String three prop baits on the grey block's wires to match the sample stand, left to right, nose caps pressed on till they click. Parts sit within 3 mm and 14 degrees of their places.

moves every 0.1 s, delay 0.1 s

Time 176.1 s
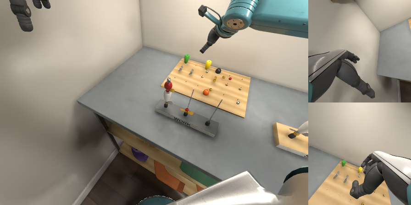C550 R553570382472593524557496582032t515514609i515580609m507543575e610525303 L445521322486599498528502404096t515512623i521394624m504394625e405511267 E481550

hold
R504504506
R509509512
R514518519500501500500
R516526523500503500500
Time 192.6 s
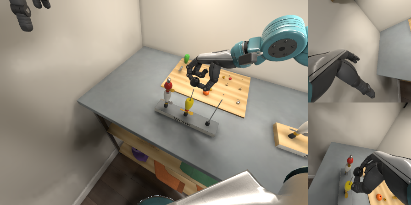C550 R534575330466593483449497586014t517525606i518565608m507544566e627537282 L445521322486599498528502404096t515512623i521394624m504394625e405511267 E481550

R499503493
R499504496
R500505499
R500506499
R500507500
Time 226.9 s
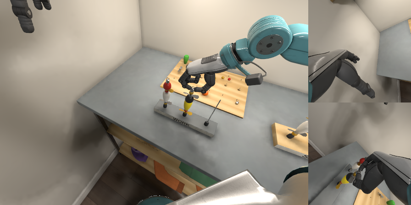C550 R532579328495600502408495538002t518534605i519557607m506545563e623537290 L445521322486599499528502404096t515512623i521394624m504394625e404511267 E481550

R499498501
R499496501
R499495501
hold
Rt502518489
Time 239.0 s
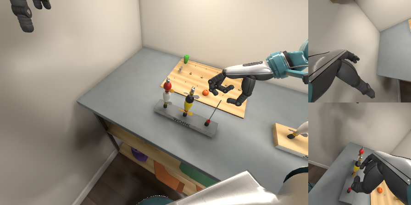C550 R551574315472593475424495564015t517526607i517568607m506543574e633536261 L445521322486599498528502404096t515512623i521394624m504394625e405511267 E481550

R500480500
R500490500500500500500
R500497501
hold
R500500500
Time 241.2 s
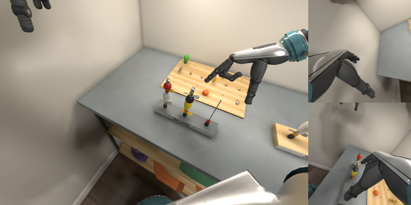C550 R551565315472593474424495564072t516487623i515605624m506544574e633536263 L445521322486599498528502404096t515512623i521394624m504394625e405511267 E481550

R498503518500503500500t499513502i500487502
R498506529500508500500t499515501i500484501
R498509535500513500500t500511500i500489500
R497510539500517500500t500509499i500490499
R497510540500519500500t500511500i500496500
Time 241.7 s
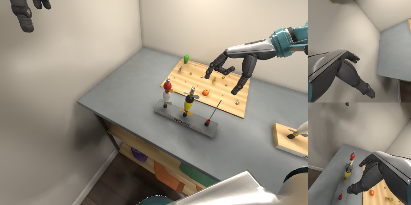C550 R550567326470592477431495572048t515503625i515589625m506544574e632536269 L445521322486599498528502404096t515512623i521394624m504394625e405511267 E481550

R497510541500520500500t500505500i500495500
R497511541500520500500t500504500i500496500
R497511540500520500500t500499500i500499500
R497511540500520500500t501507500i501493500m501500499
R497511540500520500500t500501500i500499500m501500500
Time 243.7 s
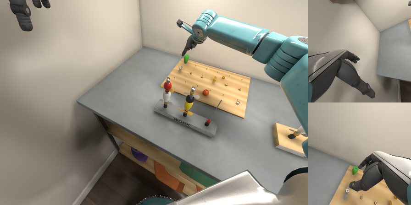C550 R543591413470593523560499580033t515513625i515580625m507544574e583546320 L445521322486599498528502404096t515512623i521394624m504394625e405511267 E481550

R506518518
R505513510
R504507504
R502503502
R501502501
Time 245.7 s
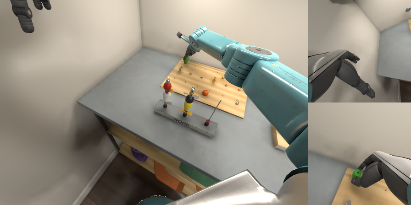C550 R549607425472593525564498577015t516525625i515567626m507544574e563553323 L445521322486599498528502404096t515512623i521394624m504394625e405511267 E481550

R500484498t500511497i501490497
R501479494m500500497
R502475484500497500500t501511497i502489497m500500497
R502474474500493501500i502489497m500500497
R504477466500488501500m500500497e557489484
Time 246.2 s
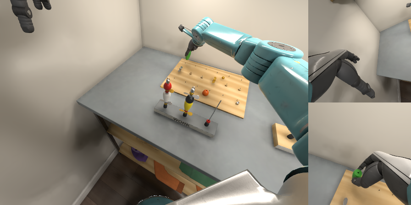C550 R549597421472593525562498579013t515527624i516566625m507544570e574549323 L445521322486599498528502404096t515512623i521394624m504394625e405511267 E481550

R504482461499484500500e554490479
R503485459499481500500m500500497e549491477
R503485460499480500500
R503485460499480500500m500500497
R503485461500480501500
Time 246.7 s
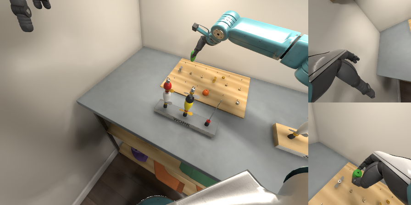C550 R551587400466593515536498593013t515527624i516566625m507544566e600544312 L445521322486599498528502404096t515512623i521394624m504394625e405511267 E481550

R503485461500480501500m500501498
R503486461499480500500
R503485460499480500500
R502485461499480501500
R502485461499481501500
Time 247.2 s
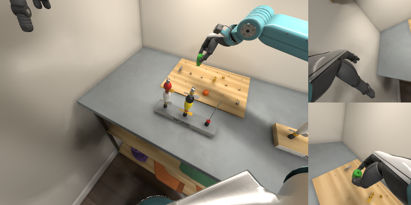C550 R553579379463593503502498600014t515527624i516566625m507545564e616541299 L445521322486599498528502404096t515512623i521394624m504394625e405511267 E481550

R503485461499480500500
R503485461500480500500
R502485461500480500500
R502485461499480500500
R502485461499480501500
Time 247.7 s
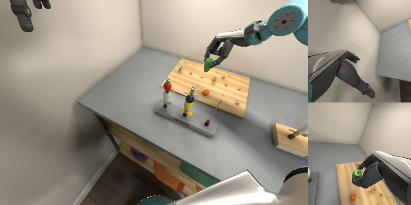C550 R554572358465593490468498595014t515527624i516566625m507545564e625538286 L445521322486599498528502404096t515512623i521394624m504394625e405511267 E481550

R502484462499480501500
R502484462500481501500
R502484461500481500500
R502485460499480500500
R502485460499481500500
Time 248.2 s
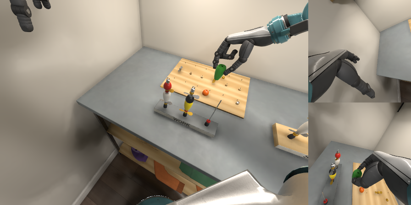C550 R555564337470593479438498578014t515527624i516566625m507545564e630536276 L445521322486599498528502404096t515512623i521394624m504394625e405511267 E481550

R502485460500483501500
R500491464500488501500e505502484
R498498472499493500500
R496504485
R496508496
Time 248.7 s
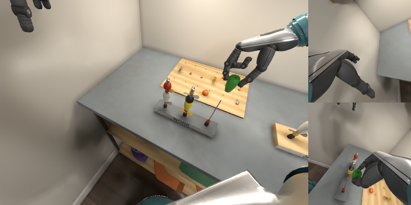C550 R556560319476593472422499563014t515527624i516566625m507545564e632536267 L445521322486599498528502404096t515512623i521394624m504394625e405511267 E481550

R497508502
R498505502
R499502501
hold
hold
R497501496
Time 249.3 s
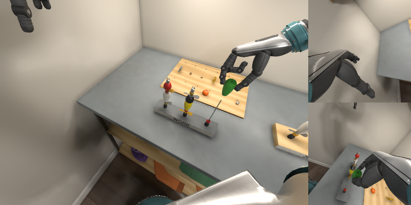C550 R555563319476593472422499563014t515527624i516566625m507545564e632536267 L445521322486599498528502404096t515512623i521394624m504394625e405511267 E481550

R495502492501500500500
R494502492t502511498i501489497m500500499
R495503494
R497504496
R499505498
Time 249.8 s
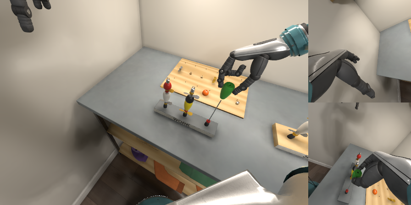C550 R553564316476593473422498563014t516527624i515566625m507545563e633536266 L445521322486599498528502404096t515512623i521394624m504394625e405511267 E481550

R500506499
R500507500
R500509500
R500513500
R500521500501500500500
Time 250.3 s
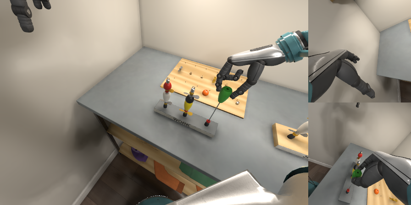C550 R552567316476593472422498563014t516527625i515566625m507545563e633536264 L445521322486599498528502404096t515512623i521394624m504394625e405511267 E481550

R500529500
R500536500
R500541500
R500539500
R500533500
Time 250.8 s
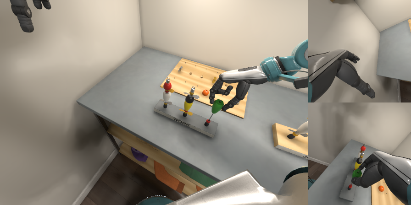C550 R552583316476593473422498563014t516527625i515566625m507545563e633536263 L445521322486599498528502404096t515512623i521394624m504394625e405511267 E481550

R501523500
R501515500
R500507500
hold
hold
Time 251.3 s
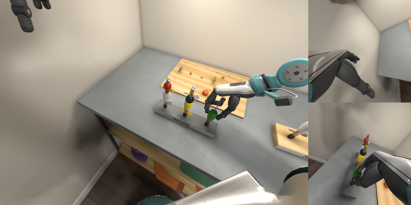C550 R552595316476593473422498563014t516527625i515566625m507545563e633536265 L445521322486599498528502404096t515512623i521394624m504394625e405511267 E481550

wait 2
Rt500511497
Rt500506499i501496500
Rt499491502i500512502m500499503
Rt499475502i499529501m499499506
Rt499466499i500534498
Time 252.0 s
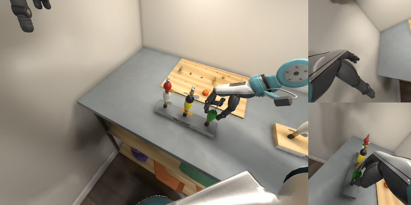C550 R552594316476593473422498563016t516525625i515568626m507545563e633536265 L445521322486599498528502404096t515512623i521394624m504394625e405511267 E481550

Rt500474497m500500506
Rt500483496i501513497m500500506
Rm500500505
hold
hold
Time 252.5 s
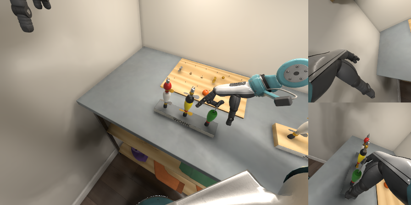C550 R552594316476593473422498563070t515489623i515605624m506544573e633536265 L445521322486599498528502404096t515512623i521394624m504394625e405511267 E481550

R504496506t500508502i500498501
R509492513t500514502i500492502
R512488524t501515500i500489501
R511487532500501500500t500512495i499488500
R504490537500506500500t500509490i500489494
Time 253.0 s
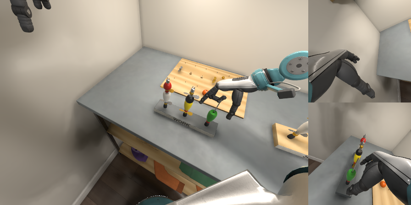C550 R555592321476593473422498563055t515501625i515597626m506544574e632536266 L445521322486599498528502404096t515512623i521394624m504394625e405511267 E481550

R498495537500511500500t500511484i500488486
R494499532500516500500t501509487i501488484
R493501526501518500500t501511491i501490488
R493501522501519500500t500504497i501491495
R492500521501519500500t500504499i500498499
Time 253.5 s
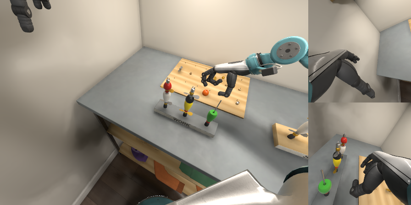C550 R554589338470593479437498578028t516517607i516577609m506544574e630538275 L445521322486599498528502404096t515512623i521394624m504394625e405511267 E481550

R492501522501520500500t500499500i500499500
R492501522501519500500t500503499i500497499m500500499
R492501522500519500500t500500499i500498500m500500501
R492501522500520500500t500501500i500498500m500500501
R492501522501520500500t501505499i501494498m500500498
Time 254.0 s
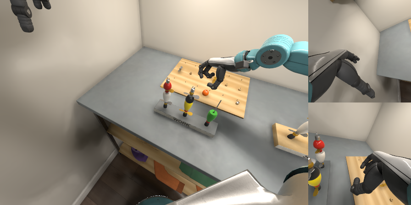C550 R550589350465593490467497594021t516521606i517571607m506544574e627540281 L445521322486599498528502404096t515512623i521394624m504394625e405511267 E481550

R492501522501519500500t500502500i500499500m500500499
R492501522501519500500i500501501m500500501e488502521
R492501522501520500500t500499501m500500501
R492500522501520500500
R491501522500519500500
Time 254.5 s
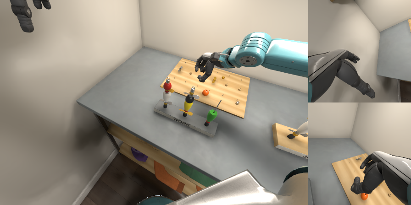C550 R546590362464593504501496600019t516523606i517570608m506544574e621541292 L445521322486599498528502404096t515512623i521394624m504394625e405511267 E481550

R491501523501519501500
R491501522501519500500
R491501521501520500500
R491501522500520500500
R491501522500519500500
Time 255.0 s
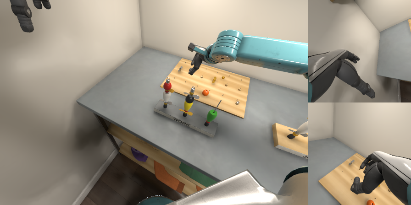C550 R541590374467593517536496593019t517523607i517570608m506544574e610544304 L445521322486599498528502404096t515512623i521394624m504394625e405511267 E481550

R491501522501519500500
R491501522501519500500e469501521
R491502522500519500500e465500521
R491501523501519499500
R491502522501519499500
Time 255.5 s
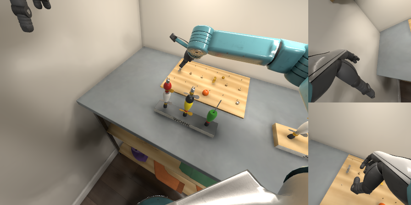C550 R537591387475593527566496575019t517523607i517570608m506544574e594546316 L445521322486599498528502404096t515512623i521394624m504394625e405511267 E481550

R491503522501519500500
R491505522500519500500
R491507521500519500500
R491510520501519500500
R493516519501518500500
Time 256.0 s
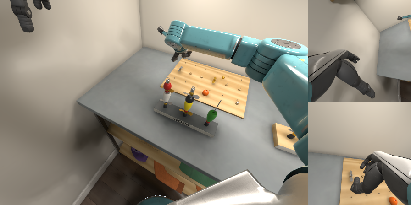C550 R532593399486593534587496548019t517523607i517570608m506544574e573548323 L445521322486599498528502404096t515512623i521394624m504394625e405511267 E481550

R494522518501517500500
R497528513501512500500
R501530507501506499500
R506524503
R507515502
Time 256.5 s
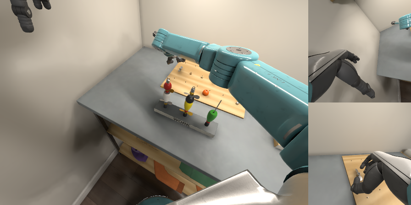C550 R530605406495593537597495526019t517523607i517570608m506544574e551553323 L445521322486599498528502404096t515512623i521394624m504394625e405511267 E481550

R505507502
R503504501500500500500
hold
hold
hold
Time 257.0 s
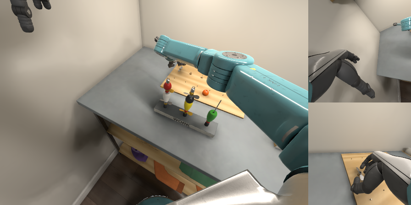C550 R532610407495593538597495525019t517523607i517570608m506544574e551556322 L445521322486599498528502404096t515512623i521394624m504394625e405511267 E481550

R509504500t501505500i501495500
R518509501
R518514501i500495500e512503500
R509516500t500502500i500495500
R503513500i500495500
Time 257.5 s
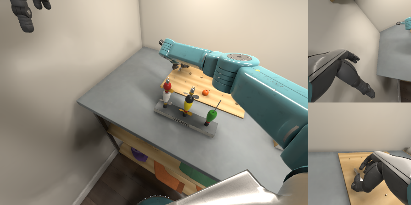C550 R538614407495593538597495525012t518528607i518565608m506544574e554557323 L445521322486599498528502404096t515512623i521394624m504394625e404511267 E481550

R501509500t500502500i501495500
Rt500503500i501495500
Rt500504500i500495500
Rt500504500i500495500
Rt500504500i500495500
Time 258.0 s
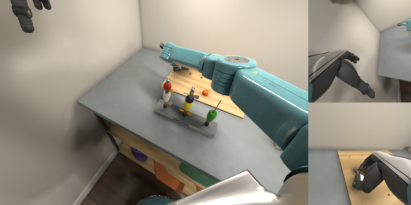C550 R539617407495593538597495525004t517532607i518558608m506544574e554558322 L445521322486599498528502404096t515512623i521394624m504394625e405511267 E481550

R500497500t500499499i500499499
R500492500t501501498i501497497m500500499
R500484498t501504497i501495496m500500497
R501476496
R503468490500497500500t500505498i501495498m500500497
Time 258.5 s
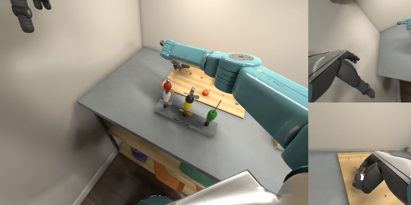C550 R539613406495593538597495525002t518533606i519556607m506544572e556557323 L445521322486599498528502404096t515512623i521394624m504394625e405511267 E481550

R505464484500494500500i501494498m500500497
R507466480500488500500i501494497m500500497
R507470479499483500500m500500497e550483493
R507474478499480500500
R507475478499480500500m500500497
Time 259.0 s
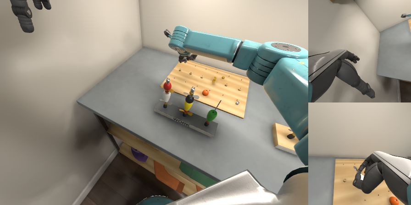C550 R541595398488592536590494543001t518534606i518556608m506544567e577549322 L445521322486599498528502404096t515512623i521394624m504394625e405511267 E481550

R507475479500480500500
R507475479500480500500m500500497
R506475479499480500500
R506474480499480501500
R507474479499481501500m500501499
